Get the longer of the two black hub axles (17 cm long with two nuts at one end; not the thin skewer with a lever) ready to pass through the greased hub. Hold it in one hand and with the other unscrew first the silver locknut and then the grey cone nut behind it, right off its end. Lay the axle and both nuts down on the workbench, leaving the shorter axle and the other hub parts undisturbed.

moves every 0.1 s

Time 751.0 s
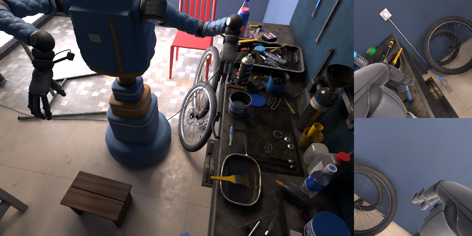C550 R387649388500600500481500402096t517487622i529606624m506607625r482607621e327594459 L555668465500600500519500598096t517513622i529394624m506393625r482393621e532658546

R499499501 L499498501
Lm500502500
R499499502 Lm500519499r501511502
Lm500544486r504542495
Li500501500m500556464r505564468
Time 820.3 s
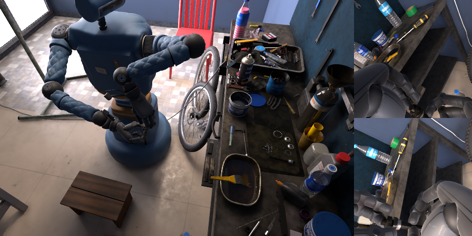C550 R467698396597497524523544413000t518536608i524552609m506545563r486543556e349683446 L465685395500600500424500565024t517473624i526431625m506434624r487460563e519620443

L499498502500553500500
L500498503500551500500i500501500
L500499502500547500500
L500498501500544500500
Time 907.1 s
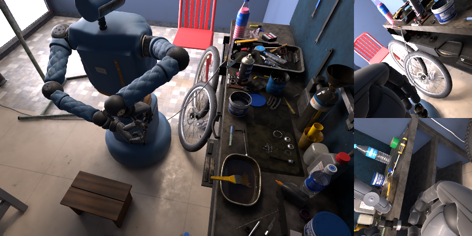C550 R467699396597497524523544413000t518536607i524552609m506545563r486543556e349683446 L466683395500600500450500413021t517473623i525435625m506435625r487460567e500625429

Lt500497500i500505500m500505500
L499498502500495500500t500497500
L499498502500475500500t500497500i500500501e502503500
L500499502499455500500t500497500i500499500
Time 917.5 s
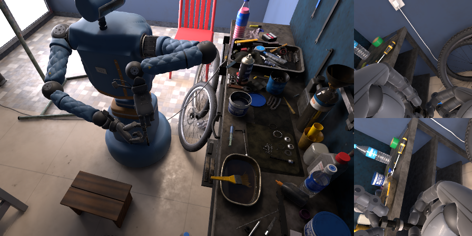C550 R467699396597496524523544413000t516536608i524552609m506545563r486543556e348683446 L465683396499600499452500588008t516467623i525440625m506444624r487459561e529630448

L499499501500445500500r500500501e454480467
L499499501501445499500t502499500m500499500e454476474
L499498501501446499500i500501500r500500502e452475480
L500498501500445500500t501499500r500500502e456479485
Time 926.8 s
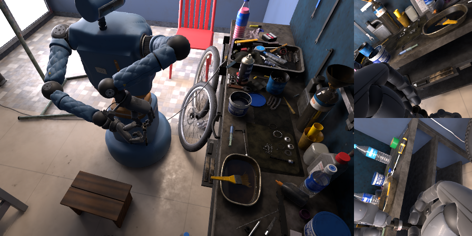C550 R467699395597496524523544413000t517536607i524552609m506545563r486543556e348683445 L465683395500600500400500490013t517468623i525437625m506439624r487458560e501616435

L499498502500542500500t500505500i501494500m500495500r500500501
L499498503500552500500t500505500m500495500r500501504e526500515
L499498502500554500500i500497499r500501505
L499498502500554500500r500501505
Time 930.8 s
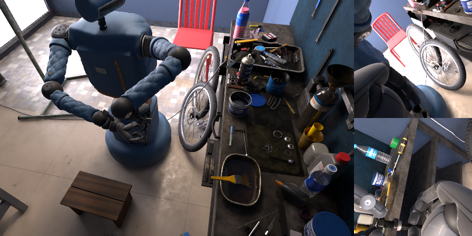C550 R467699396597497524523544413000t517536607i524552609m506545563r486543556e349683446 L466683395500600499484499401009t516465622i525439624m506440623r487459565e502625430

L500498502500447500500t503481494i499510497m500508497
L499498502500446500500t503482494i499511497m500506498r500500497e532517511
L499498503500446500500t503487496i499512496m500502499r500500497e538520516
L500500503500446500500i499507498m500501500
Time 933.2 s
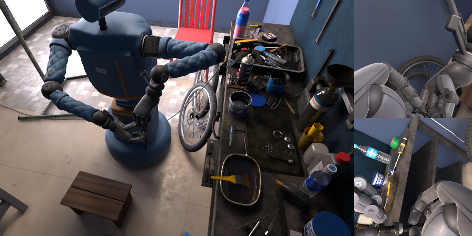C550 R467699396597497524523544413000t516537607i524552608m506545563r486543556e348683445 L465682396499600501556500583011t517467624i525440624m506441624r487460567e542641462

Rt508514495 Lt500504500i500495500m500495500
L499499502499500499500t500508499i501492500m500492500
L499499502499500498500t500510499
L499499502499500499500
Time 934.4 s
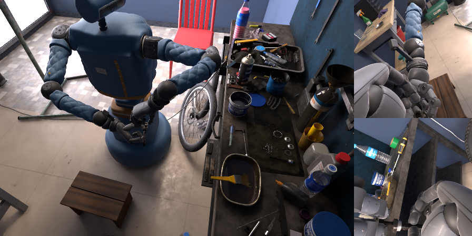C550 R467699396597497524523544413000t517536607i524552609m506545563r486543556e348682445 L466682396501600500600499502025t517474623i525433624m506433624r487460567e536644452

L500499501500550500500
L499499501500550500500
L499500501500550499500e464496467
L500500501499550499500
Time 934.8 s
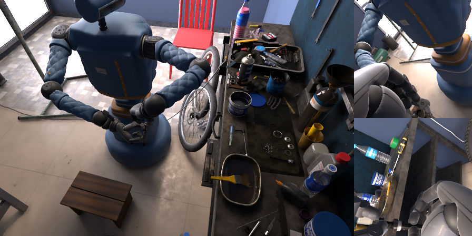C550 R467699396597497524523544413000t517536607i524552609m506545563r486543556e348682445 L466683396500600500574500432025t517474623i525433624m506433624r487460567e524643438

L499499501499550499500e463495473
L499499500500548499500e465490479
L499498500500543499500e469477487
L499498501499539499500e473467493
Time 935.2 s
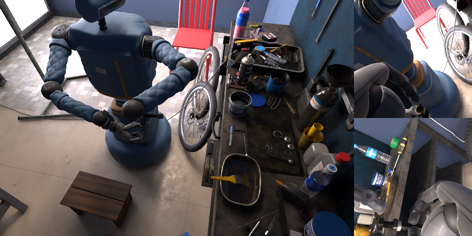C550 R467699396597497524523544413000t517536607i524552609m506545563r486543556e348682445 L466683395500600500503500400025t517474623i525433624m506433624r487460567e510638430

L500498502499541499500e472466497
L500499501500545499500e473468500
L499499500500535499500
L499498501500516500500e491495498
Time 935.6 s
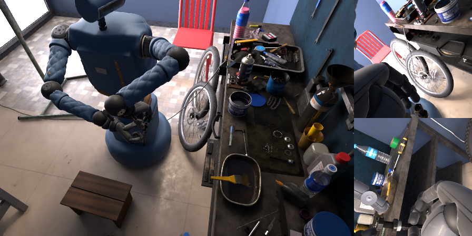C550 R466699396597497524523544413000t517536607i524552609m506545563r486543556e348683445 L466683395501600500453500412025t517474623i525433624m506433624r487460567e501625429

hold
hold
Lt500501500
L498499502t500495500i500504500m500505500
L498500502t500491500
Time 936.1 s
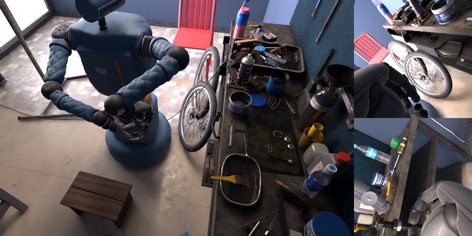C550 R467699396597497524523544413000t517536607i524552609m506545563r486543556e348683445 L466683395500600500450500413024t517474623i525433624m506433624r487460567e500625430

Li500504500
L499499501499496500500t500497500i500505500m500505500
L499498501499477500500t500498500i500499500e503504500
L500498502500456501500t501495499i500503499m500503499r500500499e509504502
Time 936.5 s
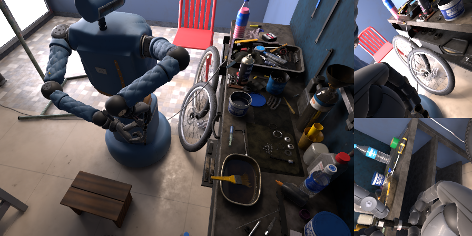C550 R466699396597497524523544413000t518536607i524552609m506545563r486543556e348683445 L465683395500600499464499407012t517467623i525437625m506440625r487460567e501625430

L500499502500447501500t501488496i500506498m500504497r500500497
L500498502500446500500t502484494i499509497m500506496e528514509
L500498502500446500500t502485494i499509497r500500497e535519513
L500498503500446501500t502485494i499511496m500504498r500500497e539521517
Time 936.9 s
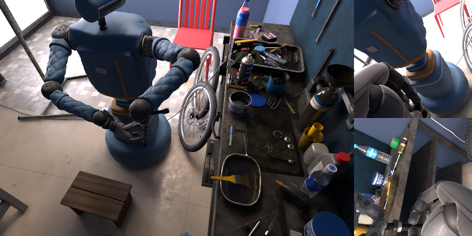C550 R467699396597497524523544413000t517536607i524552609m506545563r486543556e348682445 L466683395500600499544499410005t516462622i525437624m506445621r487459564e514630435

L499498503500446501500t503484494i499512496r500500497
L499498503500446500500t503485494r500500497
L498498503500446500500t504484494i499514496m500502500r500500497
L498498503500447501500t505485495
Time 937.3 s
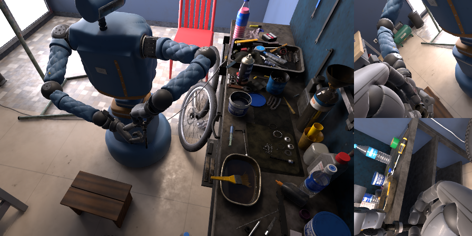C550 R467699396597497524523544413000t517536607i524552609m506545563r486543556e348683445 L466683396501600499592499462003t515461621i525437624m506447620r487459561e531636448

L499498503500452501500t505486495r500499497
L499500502500456500500t503490496i500506498m500501500
L498501502500459499500t501494498i500503499m500499501
L498501502500462499500t501497499i500502500m500498502r500499499
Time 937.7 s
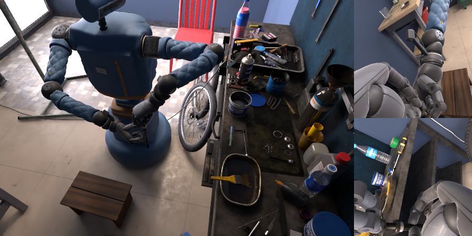C550 R467699396597497524523544413000t516537607i524552609m506545563r486543556e348683445 L465683396500600500594500533000t517457621i524444623m506448621r487459557e540640460

L499501502499464500500t501498500i500501500m500498502
L499502502499464500500t501500500i500500501m500498501r500499499
L499502502500463499500t501501501i500499501m500498501e499502497
L499502502501463499500t501503501i500498501m500497501
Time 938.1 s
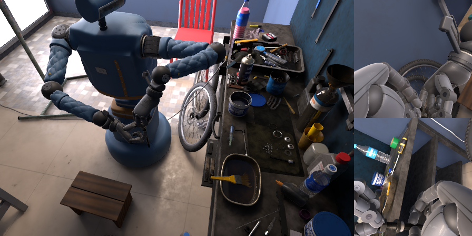C550 R466699396597496524524544413000t516537607i524552609m506545563r486543556e348683445 L465682396499600499557501582000t517458621i524444623m506445623r486457556e542641463

L499502501500462499500t500504501i500497500r500500502e491496485
L499502501500459498500t500505502i500496501m500498501r500501503
L499502501500456499500t500503501i500498500r500501504
R500496502 L499502501500453499500t501500501i500501500m500501500r500501503
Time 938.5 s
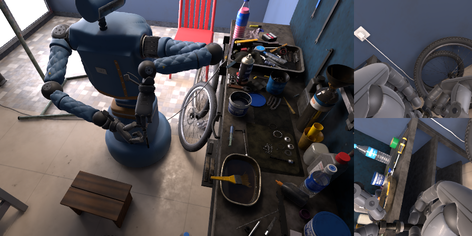C550 R466699396597496524523544413000t516537607i524552609m506545563r486543556e348683445 L465682396499600500498500600003t516462622i525441624m506442624r487458559e537636455

L499502501500452499500t501504502i500500501m500499501r500501506
L499501500500468498500t501506502r500500506
Lt501507502r500501505
L500501502t501506502m500499500r500501503
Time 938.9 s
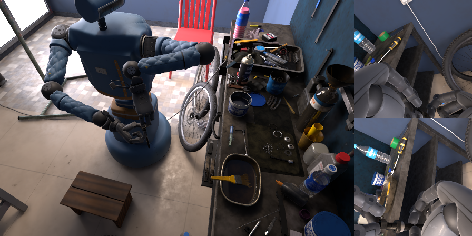C550 R466699396597496524524544413000t516537607i524552609m506545563r486543556e348683445 L465682396499600499453500588006t516464623i525441625m506442625r487459565e527630446

hold
Lt501504501
R499498503500500500500 L499498501500500500500
Lt502503500
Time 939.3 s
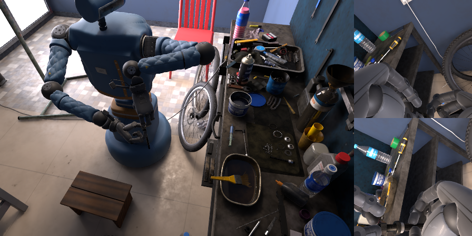C550 R467699396597496524524544413000t516537607i524552609m506545563r486543556e348683445 L464682396499600499453500588009t516466624i525441625m506441625r487460567e527630446

hold
R499499502 Lt500499500
Lt499497500
Lt499501500i500496500m500496500
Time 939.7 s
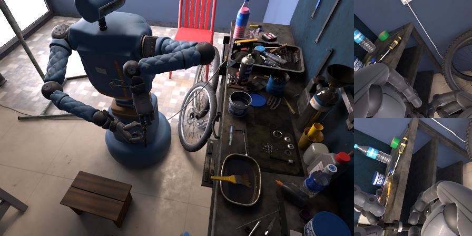C550 R467699396597496525524544413000t517537607i524552609m506545563r486543556e348683445 L465682396498600499453500588010t517468624i525441625m506441625r487460567e527630446

L499499501500500498500t499506499i501492499m500491499
Lm500490499
L499498501500500499500m500493500
L499498502500506499500t500502500m500498501
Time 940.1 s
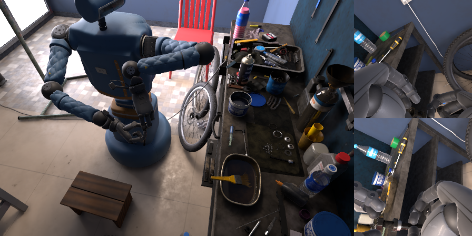C550 R467699396597496525524544413000t518536607i524552609m506545563r486543556e348683445 L465682396500600500453500588024t516473623i525434624m506431624r487460567e527630446

L499499502501525500500m500501501
L500499502501542500500m500502500
L501499502500546500500e529523528
L500498502499545500500
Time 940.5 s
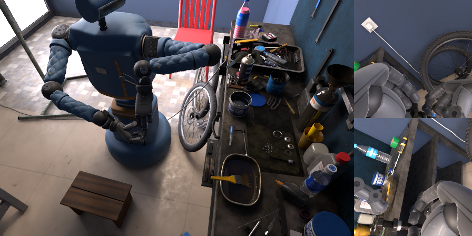C550 R467699396597496525524544413000t518536607i524552609m506545563r486543556e348683445 L465682396501600501495499600024t516474624i525433624m506432625r487460567e537637455

L499498502499543500500
L500499502500541500500
L501499501500540500500
L501498501500539500500
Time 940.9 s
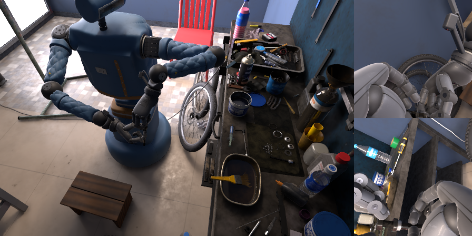C550 R467699396597496525524544413000t518536607i524552609m506545563r486543556e348683445 L465683396501600500562499578024t516474624i525433624m506433624r487460567e542644461

L500498501500539500500e497499495
L500499501500540500500
Re502503501 L500499501500541500500e489505480
L500499502500544500500
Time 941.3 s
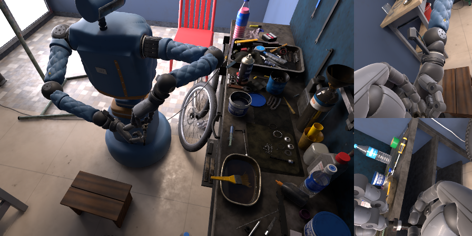C550 R467699396597496525524544413000t518536608i524552609m506545563r486543556e348683445 L465682396501600500593499537024t517474624i525433624m506433624r487460567e540645457

L500500502500547500500
L499499501500549500500
L499499501500550499500
L500499501500550499500e465495465
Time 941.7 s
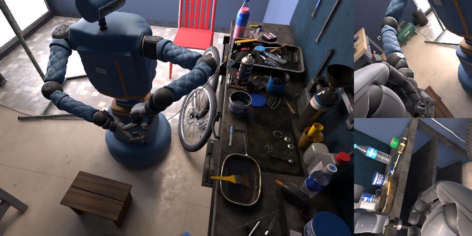C550 R467699396597496524524544413000t518536608i524552609m506545563r486543556e348683445 L466683396500600500590500457024t517474624i525433624m506433624r487460567e529645443

L500499501500549500500e464491469
L499499501500549499500
L499499501499550499500e464496475
L499500501499547499500e467488481
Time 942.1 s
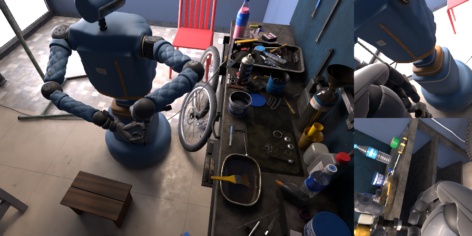C550 R467699396597496525524544413000t518536608i524552609m506545563r486543556e348683445 L465683396500600500536500407024t517474624i525433624m506433624r487460567e515642431

L500499501500542499500e471473490
L500498501500539499500e470463496
L499498501499542499500e471463499
L499498501499544500500e476472500
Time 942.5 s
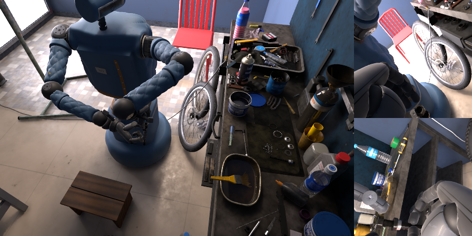C550 R467699396597496525524544413000t518536608i524552609m506545563r486543556e348683445 L465683396500600500473500404024t517474624i525433624m506433624r487460567e503628429

L499499501500528500500
L500498501500509500500
L500499501
hold
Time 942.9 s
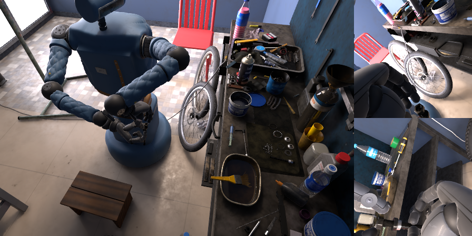C550 R467699396597496525524544413000t518536608i524552609m506545563r486543556e348683445 L466683396500600500450500413024t517474624i525433624m506433624r487460567e501625430

Lt500497500i500501501m500502500
Lt500495500i500503501m500505500
L499499501t500495500i500504500
Lt500495500i499506500m500505500
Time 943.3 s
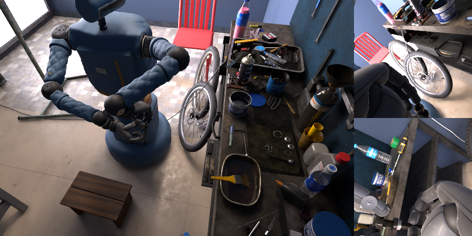C550 R467699396597496525524544413000t518536608i524552609m506545563r486543556e348683445 L466683396500600500450500413016t517469624i525436625m506437624r487460567e501625430

L499499501500496500500t500495500i499506500m500505500
L499498502500477500500t501494498i500504499m500503499r500500499e501503499
L500498502499457500500t501487495i499507497m500505497r500500497
L500499502499448500500t502486495m500504497e518506506
